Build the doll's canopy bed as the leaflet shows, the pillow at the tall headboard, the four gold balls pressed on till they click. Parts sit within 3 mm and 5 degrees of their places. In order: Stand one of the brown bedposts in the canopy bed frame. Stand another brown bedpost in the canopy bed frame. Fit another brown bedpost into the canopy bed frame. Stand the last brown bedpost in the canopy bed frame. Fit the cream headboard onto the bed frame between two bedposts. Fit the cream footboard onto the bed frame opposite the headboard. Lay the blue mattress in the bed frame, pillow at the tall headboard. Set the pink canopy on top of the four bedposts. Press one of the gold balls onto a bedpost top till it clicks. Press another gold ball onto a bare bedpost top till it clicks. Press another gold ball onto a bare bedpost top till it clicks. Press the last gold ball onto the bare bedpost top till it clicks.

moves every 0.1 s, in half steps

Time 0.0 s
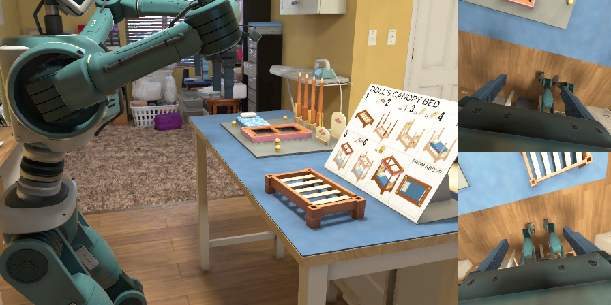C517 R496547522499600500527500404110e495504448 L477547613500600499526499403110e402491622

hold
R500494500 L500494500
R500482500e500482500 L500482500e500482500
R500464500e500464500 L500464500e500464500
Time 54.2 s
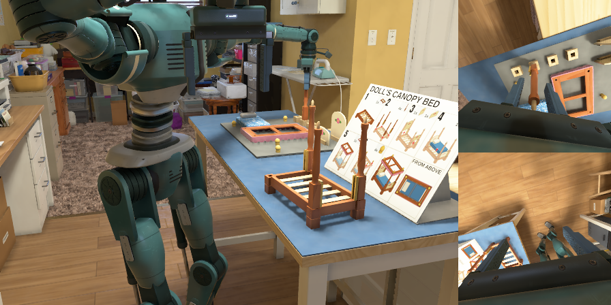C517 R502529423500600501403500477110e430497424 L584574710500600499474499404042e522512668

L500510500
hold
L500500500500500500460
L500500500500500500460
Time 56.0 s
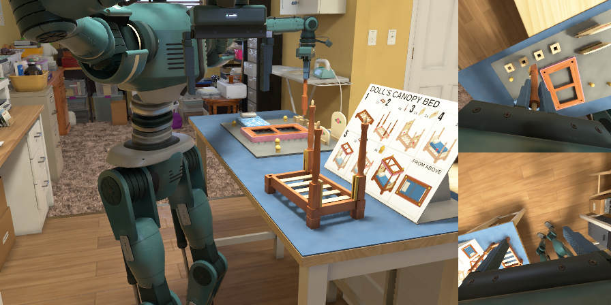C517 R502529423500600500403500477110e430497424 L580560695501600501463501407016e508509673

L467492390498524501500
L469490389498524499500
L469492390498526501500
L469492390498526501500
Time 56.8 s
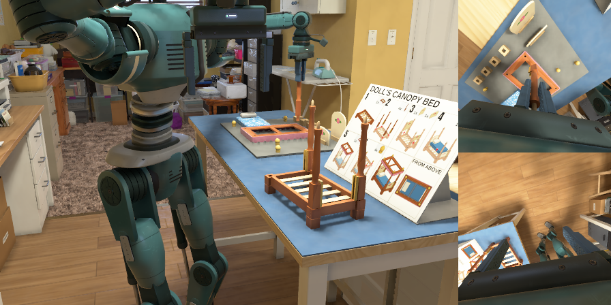C517 R502529423500600501403500477110e430497424 L566556649500600500433500426016e496507675

L471492389498524499500e523508498
L469492389498526501500
L469490389498526501500
L469490390499524502500
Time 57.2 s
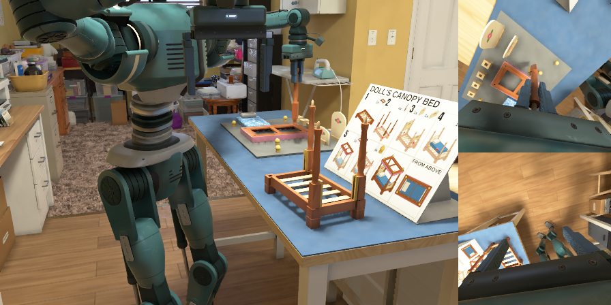C517 R502529423500600501403500477110e430497424 L559554626501600500421501439016e502508674

L469490389499524502500
L469492389498526501500
L469494390498526501500
L469496390498524499500
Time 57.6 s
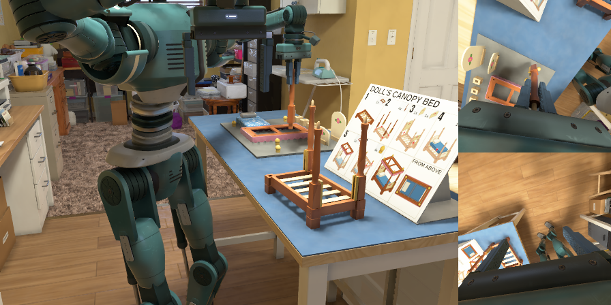C517 R502529423500600500403500477110e430497424 L552552603500600500411500455016e519510669

L469500389498524499500
L469504389499524502500
L469508390499524502500
L469510390500524500500e606522396
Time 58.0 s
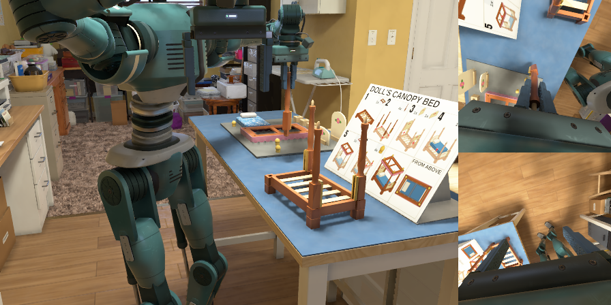C517 R502529423500600500403500477110e430497424 L546553580500600500404500471016e544516653

L468508392498524499500e591514383
L468506392498524499500e578514376
L469508390499526502500e566510368
L469510390499526502500e550488373
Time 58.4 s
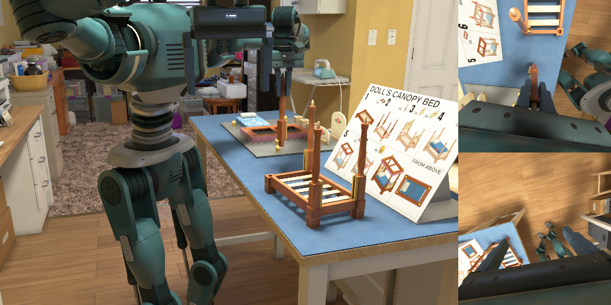C517 R502529423500600500403500477110e430497424 L539555557500600501401500489016e561519626

L469508390498524499500e536486373
L470508393499524498500e523492374
L468508392498524499500
L468508392498524501500e503484385
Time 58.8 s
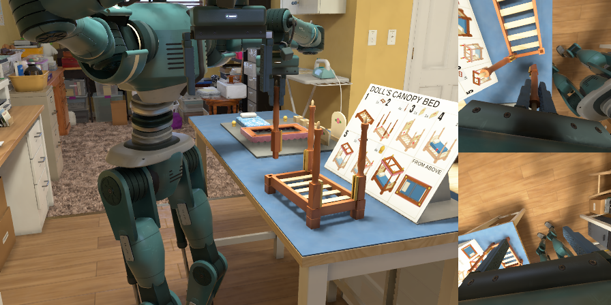C517 R502529423500600500403500477110e430497424 L532557534500600501400500507016e566517599

L478506420498518499500e497478418
L491502463e498484468
hold
L501500502499500502500
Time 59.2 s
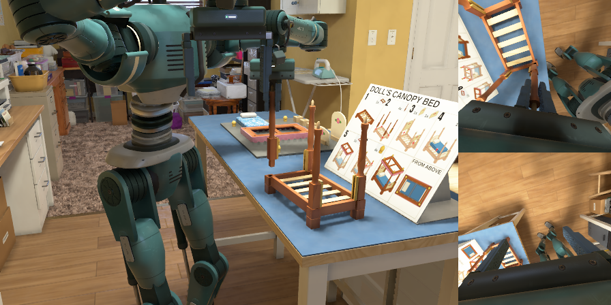C517 R502530423500600501403500477110e430497424 L528558524500600500401500515016e566514588

hold
hold
L498510499
L496524501
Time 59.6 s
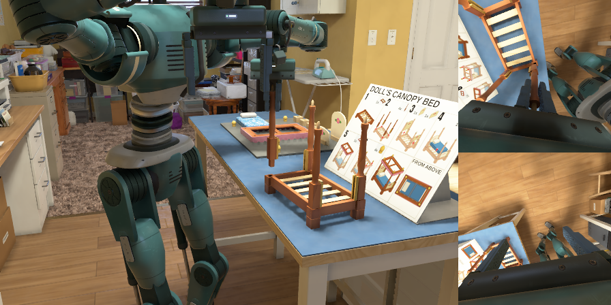C517 R502529423500600501403500477110e430497424 L528558524500600500401500515016e566514588

L496530501
L498524499
L500520500
L499520502
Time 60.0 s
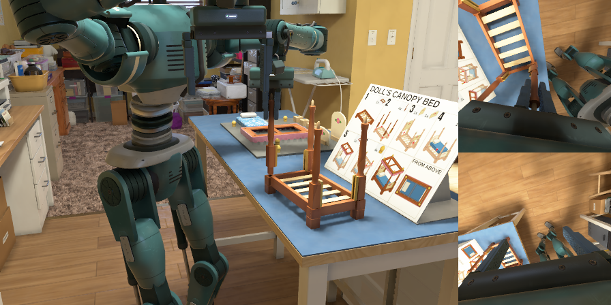C517 R502529423500600501403500477110e430497424 L528564524500600500401500515016e566517588

L500514500
L500506500
hold
hold
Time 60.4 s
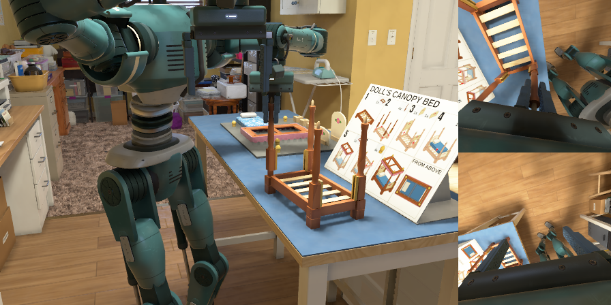C517 R502529423500600501403500477110e430497424 L528566524500600500401500515016e566518588

L500510500
L500518500
L500524500
L500522500
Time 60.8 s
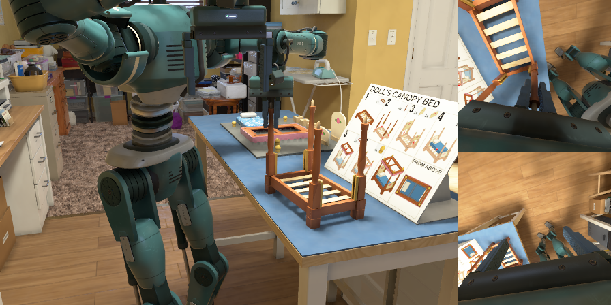C517 R502529423500600501403500477110e430497424 L528570524500600500401500515016e566520589

L500514500
hold
hold
L500504500500500500518
L500498500
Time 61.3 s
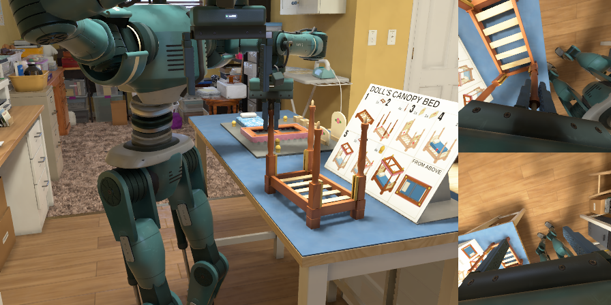C517 R502529423500600501403500477110e430497424 L528570524500600500401500515020e565521589

L500466500
L500428500
L499412502
L501418511
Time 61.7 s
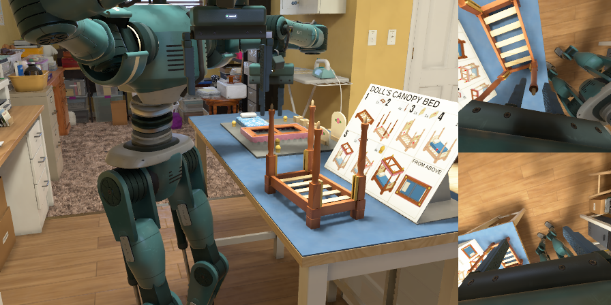C517 R502529423500600501403500477110e430497424 L528558524500600500401500515034e566515588

L511448544500496500500
L520478582500492500500e504488588
L522498603500492500497e499496615
L524504606502492501497
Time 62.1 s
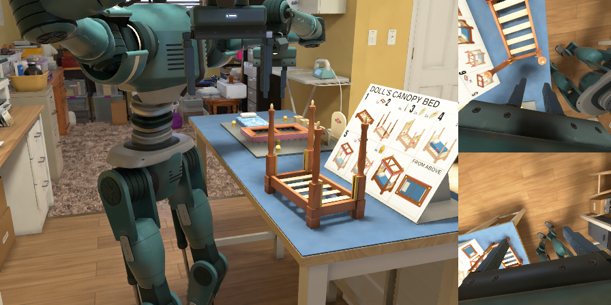C517 R502529423500600501403500477110e430497424 L531551538500600499401500511033e566511604

L531508603502492501500
L538512599502492501500
L547518595502492501500
L555522589502490501500
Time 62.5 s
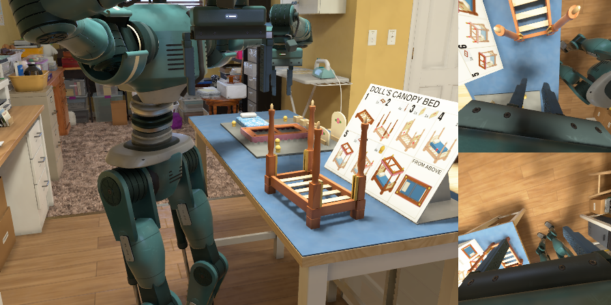C517 R502529423500600501403500477110e430497424 L540554559500600500400500505031e559514630

L560524586500490500500
L562526585500492500500
L564526585502492501500
L562526585502492499500
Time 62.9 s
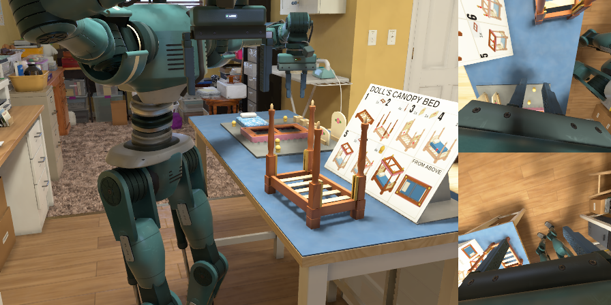C517 R502529423500600501403500477110e430497424 L553559577499600500400499498031e545516651

L562526585501492498500
L561526584500492500500
L561524584500490500500
L562524585502490499500
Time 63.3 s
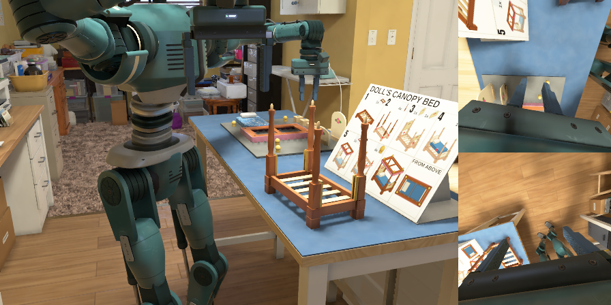C517 R502529423500600501403500477110e430497424 L566565595499600499400499492031e532514662

L562526585502492499500
L561526582500492500500
L562526585501492498500
L561524584501492498500
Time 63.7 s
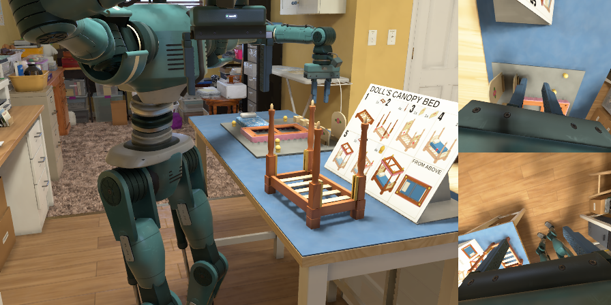C517 R502529423500600501403500477110e430497424 L580570613500600500401500486031e526513666

L561524582501492498500
L561524582500490500500
L562526585502490501500
L562526585502492499500
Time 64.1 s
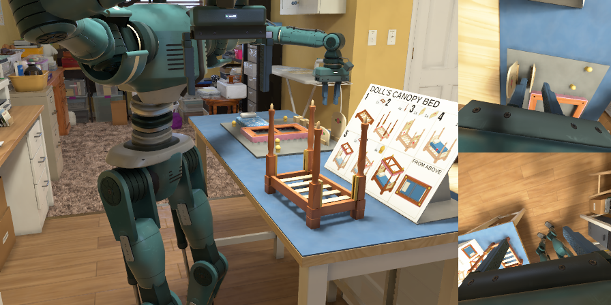C517 R502529423500600501403500477110e430497424 L593575631499600500402499479031e527513666

L563526583501492498500
L558524577500492500500
L537516547
L513504514501498498500
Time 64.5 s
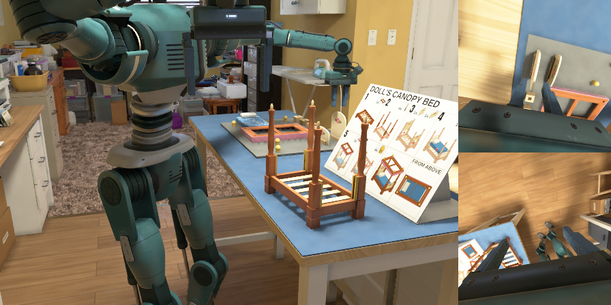C517 R502529423500600501403500477110e430497424 L604580646499600500403499475031e532515663

hold
hold
hold
hold
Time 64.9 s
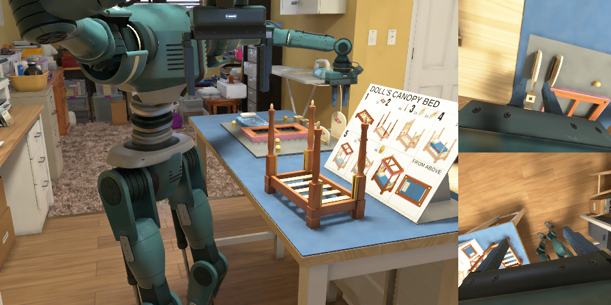C517 R502529423500600501403500477110e430497424 L604580646500600500403500474031e532515663

L502502499
hold
hold
hold
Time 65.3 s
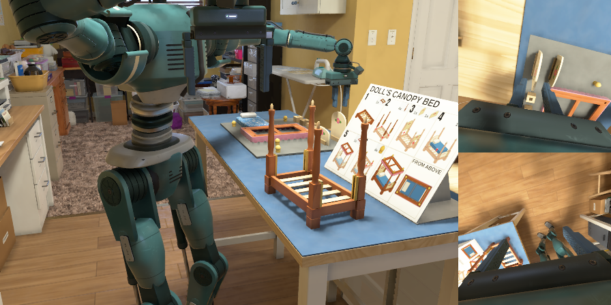C517 R502529423500600501403500477110e430497424 L605580646500600500403500474031e532515663

L498522501
L493544502499498502500
L496554501
L500548500500500500500
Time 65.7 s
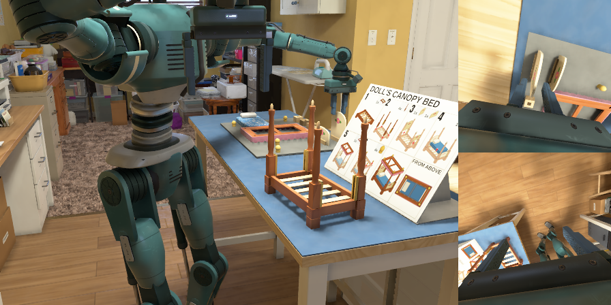C517 R502529423500600501403500477110e430497424 L604589646499600500404499473031e533516662

L500530500
hold
hold
L500498500500500500469
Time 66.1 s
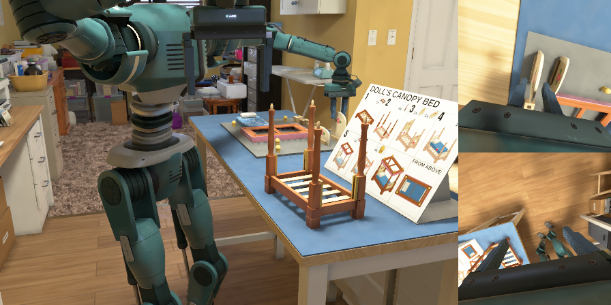C517 R502529423500600501403500477110e430497424 L604591646499600500404499474030e533517662

hold
L500500500
hold
hold
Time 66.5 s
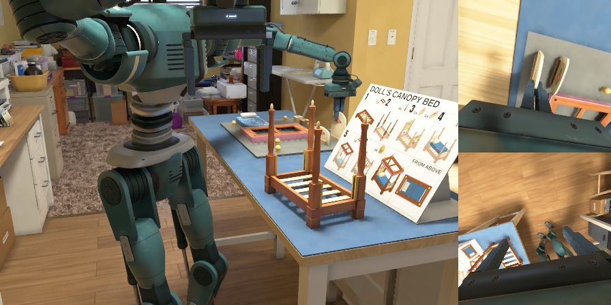C517 R502529423500600501403500477110e430497424 L604591646499600500404499474005e533517662

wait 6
L498500501
hold
hold
hold
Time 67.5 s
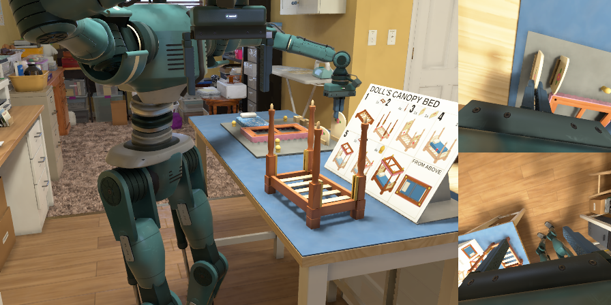C517 R502529423500600501403500477110e430497424 L604591646500600500404500474004e533516662

L500476500
L499454496
L496444474500508500500
L493448448500518500500
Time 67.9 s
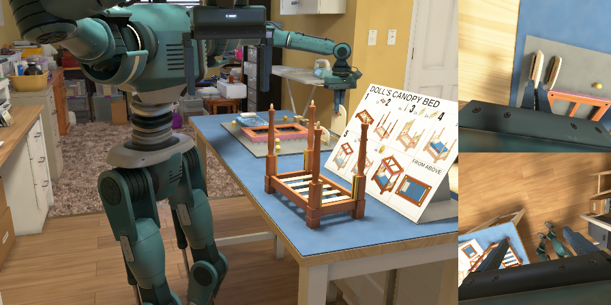C517 R502529423500600501403500477110e430497424 L603582643500600500403500478004e532515663

L489452425500528500500
L485458409500534500500
L478464403500538500500
L470468403500538500500
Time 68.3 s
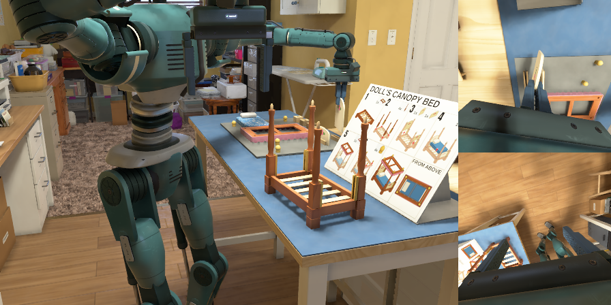C517 R502529423500600501403500477110e430497424 L599574624500600501400500503004e533515662

L458476408499536502500
L447482412498536501500
L438486413498536501500
L436490415500536500500
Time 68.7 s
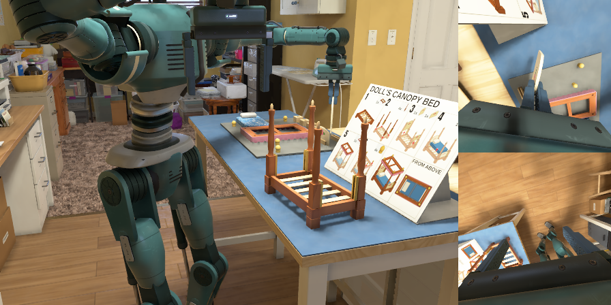C517 R502529423500600501403500477110e430497424 L587570605500600500404500529004e535516660

L434490414500536500500
L435490417499536502500
L435490417499536502500
L435490417499536502500e537508468
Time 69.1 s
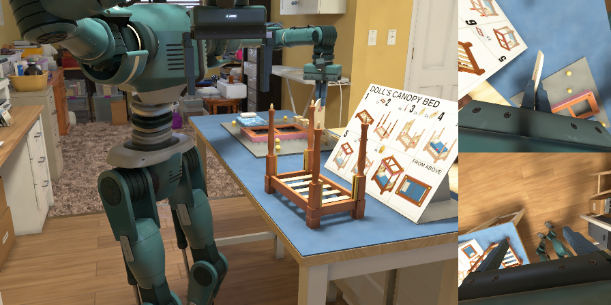C517 R502529423500600501403500477110e430497424 L572568588500600501416500554004e540518656

L436490415498536501500e542506459
L434490414499536502500e549508449
L433490416500536500500
L435490417500536500500
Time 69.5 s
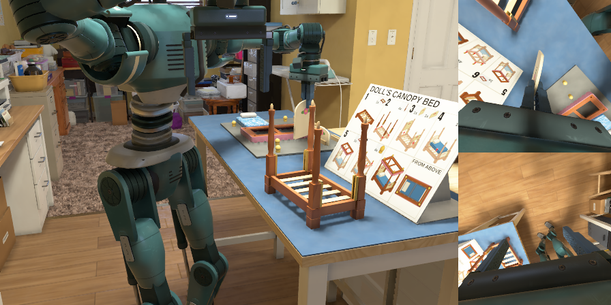C517 R502529423500600501403500477110e430497424 L558566570500600501433500574004e550520646

L434490414498536501500
L434490414499536502500
L436490415500536500500
L441490416500534500500
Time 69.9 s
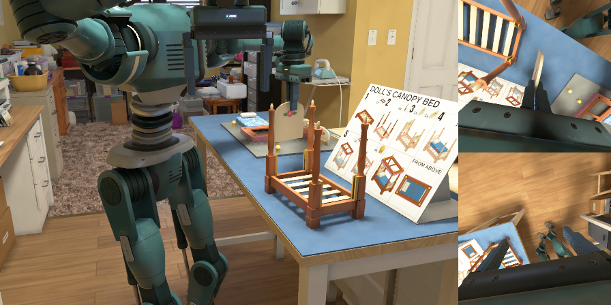C517 R502529423500600500403500477110e430497424 L544563552500600501455500589004e561523626

L464492416500526500500
L492496421499514502500
L503498449498506501500
L503500482
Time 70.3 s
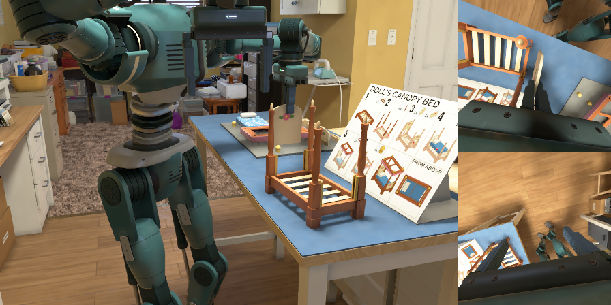C517 R502530423500600501403500477110e430497424 L542563539500600501464499593004e565524608

hold
hold
L509502482
L518502463500498500500
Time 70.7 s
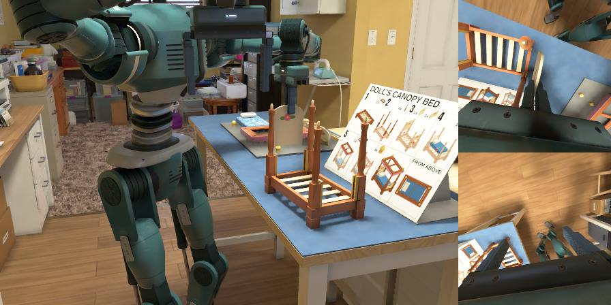C517 R502529423500600500403500477110e430497424 L542563538500600500464500593004e565524608

L518504461
L514506469e502498476
L507504481e502494486
hold
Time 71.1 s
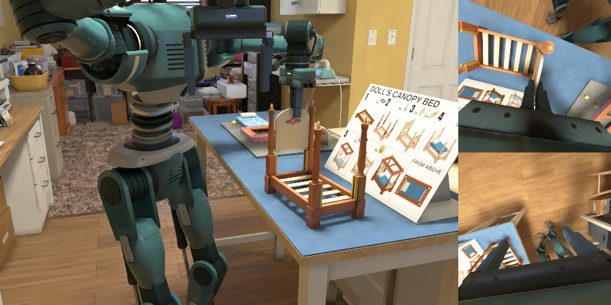C517 R502529423500600501403500477110e430497424 L545564531500600500463500593004e566523602

hold
hold
L499508502
L498516501
L498520499
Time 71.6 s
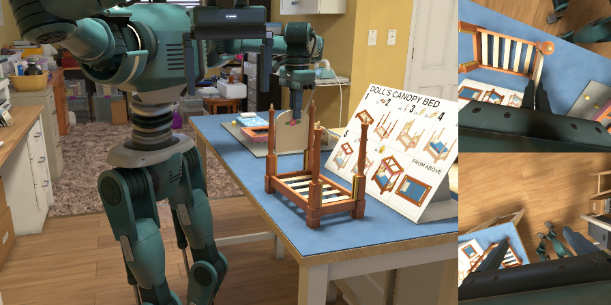C517 R502529423500600501403500477110e430497424 L545565531500600500463500593004e566524602

L500516500
L500510500
hold
hold
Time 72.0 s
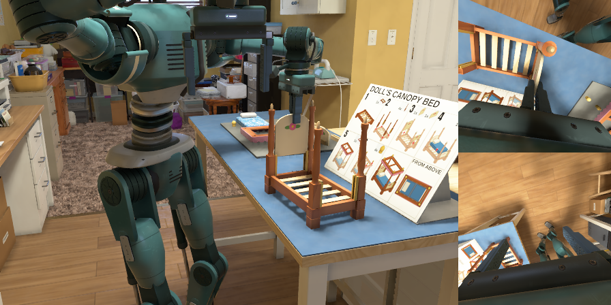C517 R502529423500600501403500477110e430497424 L545568531500600500463500593004e565525602

hold
L500522500
L500546500
L499556502
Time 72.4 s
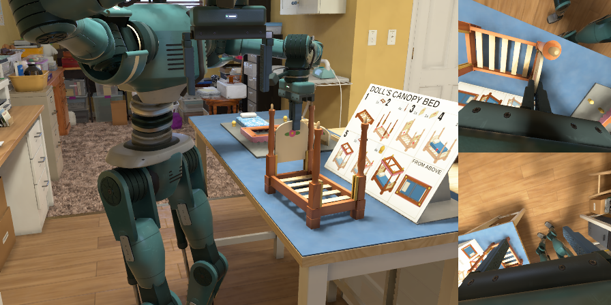C517 R502529423500600501403500477110e430497424 L545574531500600500463500593004e565528603

L499552502
L499540502
L499526502
L500514500
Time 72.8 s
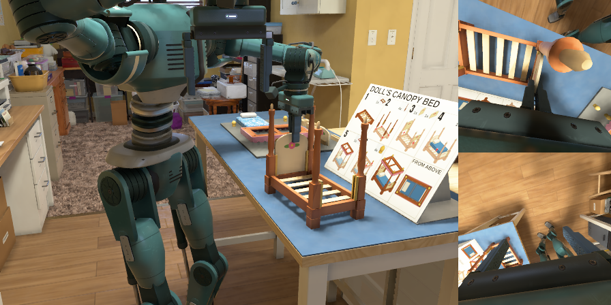C517 R502529423500600501403500477110e430497424 L545581531500600499463501593004e564532604

hold
hold
hold
L499504502499500502518
L499496502
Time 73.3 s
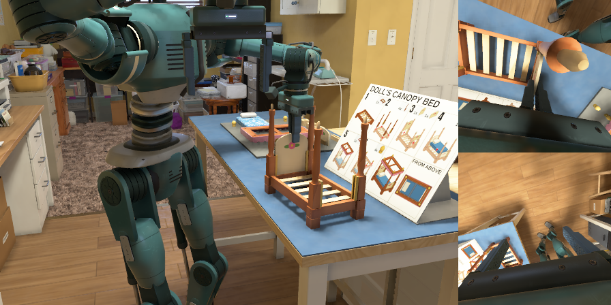C517 R502529423500600501403500477110e430497424 L545581531500600499463501593010e564532604

L500464500
L499432504500498500500
L487442534500488500500
L475474570502476501510
